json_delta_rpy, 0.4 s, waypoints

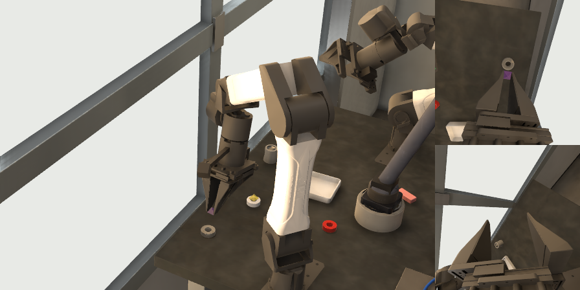R 271 -298 171, 73 6 -68, -46 -69 -56, 75. L 267 245 62, -1 22 -98, 100 -1 -1, 15. Camera -350 1220 955, 45 -71 -54, -83 -55 3

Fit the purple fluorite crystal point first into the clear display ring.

{"left": {"position": {"x": 0.0, "y": 12.4, "z": -8.9}, "rotation": {"roll": 9.8, "pitch": -0.3, "yaw": -0.2}, "grip": 0.17}}
